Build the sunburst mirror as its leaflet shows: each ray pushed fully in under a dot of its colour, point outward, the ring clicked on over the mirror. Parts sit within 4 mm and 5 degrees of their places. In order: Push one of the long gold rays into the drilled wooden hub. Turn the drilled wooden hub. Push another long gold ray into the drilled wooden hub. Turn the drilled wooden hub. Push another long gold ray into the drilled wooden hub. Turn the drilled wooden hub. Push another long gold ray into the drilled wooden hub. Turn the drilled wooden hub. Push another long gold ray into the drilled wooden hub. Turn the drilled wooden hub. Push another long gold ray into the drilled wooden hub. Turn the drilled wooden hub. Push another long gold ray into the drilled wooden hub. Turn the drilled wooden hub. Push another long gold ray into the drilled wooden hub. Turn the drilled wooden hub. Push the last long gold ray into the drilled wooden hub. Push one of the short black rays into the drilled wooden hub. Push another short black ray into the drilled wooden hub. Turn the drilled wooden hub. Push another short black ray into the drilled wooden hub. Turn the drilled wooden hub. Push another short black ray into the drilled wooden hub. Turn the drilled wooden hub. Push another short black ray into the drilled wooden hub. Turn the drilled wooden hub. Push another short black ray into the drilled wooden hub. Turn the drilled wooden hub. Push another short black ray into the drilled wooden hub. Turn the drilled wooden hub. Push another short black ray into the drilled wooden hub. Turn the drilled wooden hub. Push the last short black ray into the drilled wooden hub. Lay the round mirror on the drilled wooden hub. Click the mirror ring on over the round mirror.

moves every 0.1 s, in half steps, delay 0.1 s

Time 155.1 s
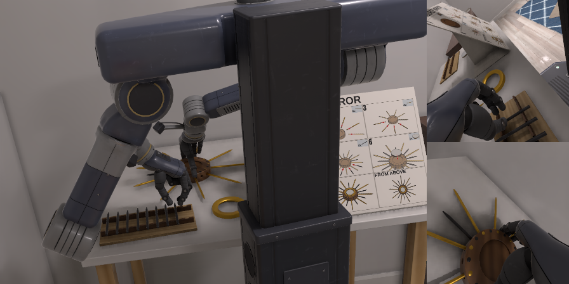C524 R467664579500600497475503597096t515480619i521611622m504611623r487606621l472601604e550592553 L461656515500600501401500484010t515466624i524441625m506440625r490460566l479461560e421627443

Ri499488504m500493502r500499500l500502499
Rt500514504i499485506m500492503r500496500l500501500 L502506501
L502522501499500502500
Rm500492502r500497501 L501532503
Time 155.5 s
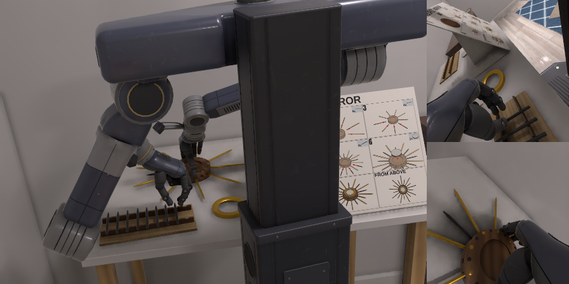C524 R467664579500600497475503597096t515482620i521612622m504610624r487605621l472601604e550592553 L461657515500600500401500484010t515466624i524441625m506440625r490460566l479461560e421627443

Rr501496501 L500530500
L501522498
Rt499514503r501498501 L501516498
L500508500
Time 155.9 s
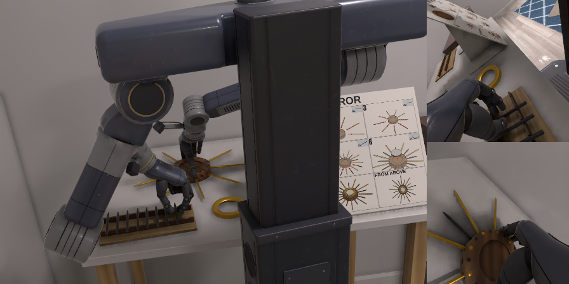C524 R467664579500600497475503597096t515481620i521611622m504609624r487604621l472601604e550592553 L461663515500600500401500484010t515466624i524441625m506440625r490460566l479461560e422627441

L500502500
hold
Lt500497500i500503500m500503500
Lt500495500i500505500m500504500
Lt500495500i500505500m500504500
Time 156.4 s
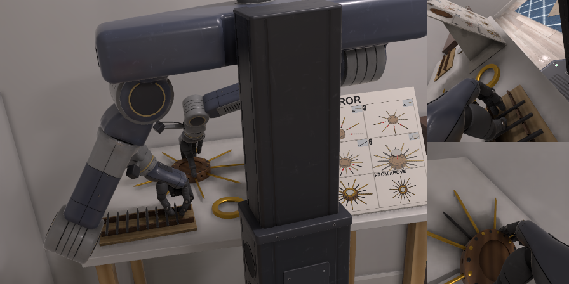C524 R467664579500600497475503597096t515481620i521611622m504610624r487605621l472601604e550592553 L461664515500600500401500484008t515465624i524442625m506442625r490460566l479461560e422627441

Lt500495500i500505500m500504500
Lt500499500i500501500m501500500
Lt501494498i499503499m500502499l500500499
Lt501489496i498505498m500504498r500500497l501500497
